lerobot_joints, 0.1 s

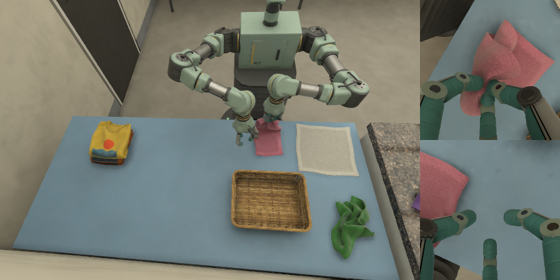R joints 112 29 -112 107 -103 81 -40, 501 -103 922, 13 9 -99, 2 -100 -8, 38, tips 0 -27 146, 23 14 147, -24 14 147. L joints 94 18 -83 114 -123 119 124, 393 21 930, -1 0 -100, 39 92 0, 1, tips 0 2 146, 14 -9 144, -4 -6 148. Torso joints 280. Base. Camera 1027 -159 1835, -49 -10 -87, -8 99 -7
{"right_j1.pos": 112.2, "right_j2.pos": 29.1, "right_j3.pos": -111.6, "right_j4.pos": 106.5, "right_j5.pos": -103.1, "right_j6.pos": 80.5, "right_j7.pos": -40.5, "right_grip.pos": 27, "right_thumb_x.pos": 0.0, "right_thumb_y.pos": -27.1, "right_thumb_z.pos": 146.5, "right_index_x.pos": 23.4, "right_index_y.pos": 13.6, "right_index_z.pos": 146.6, "right_middle_x.pos": -23.7, "right_middle_y.pos": 13.8, "right_middle_z.pos": 146.6, "left_j1.pos": 94.2, "left_j2.pos": 17.5, "left_j3.pos": -82.7, "left_j4.pos": 114.3, "left_j5.pos": -122.9, "left_j6.pos": 118.7, "left_j7.pos": 124.4, "left_grip.pos": 1, "left_thumb_x.pos": 0.0, "left_thumb_y.pos": 2.5, "left_thumb_z.pos": 145.9, "left_index_x.pos": 13.8, "left_index_y.pos": -9.1, "left_index_z.pos": 143.7, "left_middle_x.pos": -3.8, "left_middle_y.pos": -5.9, "left_middle_z.pos": 147.6, "t1.pos": 280.4, "forward.pos": 0.0, "left.pos": 0.0, "turn_left.pos": 0.0}

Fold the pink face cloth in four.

{"right_j1.pos": 112.8, "right_j2.pos": 29.6, "right_j3.pos": -111.4, "right_j4.pos": 108.1, "right_j5.pos": -103.4, "right_j6.pos": 80.6, "right_j7.pos": -39.3, "right_grip.pos": 27, "right_thumb_x.pos": 0.0, "right_thumb_y.pos": -27.2, "right_thumb_z.pos": 146.4, "right_index_x.pos": 23.9, "right_index_y.pos": 13.9, "right_index_z.pos": 146.8, "right_middle_x.pos": -23.7, "right_middle_y.pos": 13.6, "right_middle_z.pos": 146.6, "left_j1.pos": 94.4, "left_j2.pos": 17.4, "left_j3.pos": -82.2, "left_j4.pos": 115.6, "left_j5.pos": -122.9, "left_j6.pos": 119.1, "left_j7.pos": 125.5, "left_grip.pos": 30, "left_thumb_x.pos": 0.0, "left_thumb_y.pos": -27.9, "left_thumb_z.pos": 122.1, "left_index_x.pos": -17.2, "left_index_y.pos": 9.8, "left_index_z.pos": 118.4, "left_middle_x.pos": 33.5, "left_middle_y.pos": 19.4, "left_middle_z.pos": 106.7, "t1.pos": 280.4, "forward.pos": 2.2, "left.pos": 0.2, "turn_left.pos": 0.0}
